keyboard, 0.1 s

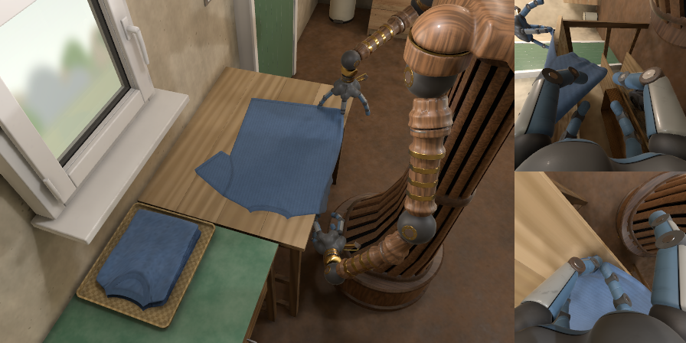R 342 1312 1446, 0 100 0, -25 0 -97, 0, tips 0 -8 179, 116 0 177, 0 11 179, -116 0 177. L 213 1481 920, 0 25 97, 71 68 -18, 70, tips 0 45 179, 44 0 179, 0 -45 179, -45 0 179. Base. Camera 2135, -4 77 63, 100 6 0

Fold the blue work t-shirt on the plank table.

L> a1 f1 w3
